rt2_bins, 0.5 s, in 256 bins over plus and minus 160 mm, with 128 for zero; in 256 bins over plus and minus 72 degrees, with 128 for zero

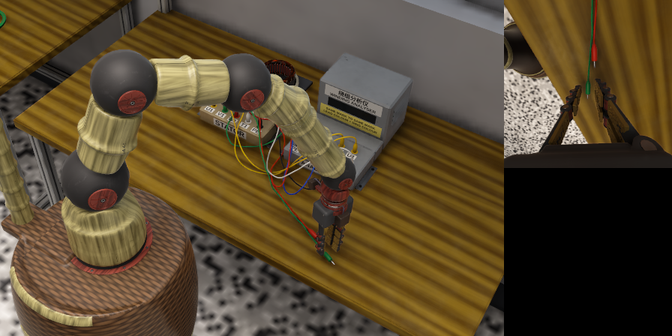R 474 -309 48, -1 1 -100, 93 -36 -1, 28. Base. Camera -552 -735 1511, 57 37 -73, 55 -84 1

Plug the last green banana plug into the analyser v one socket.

0 129 130 125 128 128 126 201 128 128 128
